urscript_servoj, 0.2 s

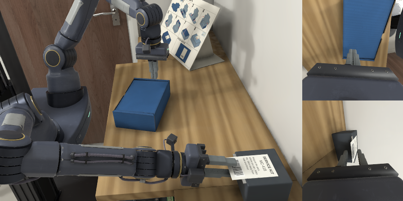R joints 58 54 53 94 -21 -21 -136, 683 -360 927, 97 10 -21, 20 3 98, 30. L joints -9 36 27 85 -33 77 -57, 471 48 981, 0 0 -100, -98 21 0, 0. Torso joints 453. Base. Camera 563 -882 1507, -10 82 -56, 99 6 -8
servoj([1.0139, 0.9433, 0.9257, 1.6420, -0.3605, -0.3668, -2.3761]) # right
rq_move(185) # right
servoj([-0.1620, 0.6213, 0.4759, 1.4796, -0.5692, 1.3496, -0.9918]) # left
rq_move(255) # left
set_torso([0.453])
set_base([0.000, 0.000, 0.0000])

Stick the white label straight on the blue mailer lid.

servoj([1.0115, 0.9401, 0.9237, 1.6437, -0.3562, -0.3678, -2.3755]) # right
rq_move(254) # right
rq_move(243) # left
set_base([0.000, 0.000, -0.0002])
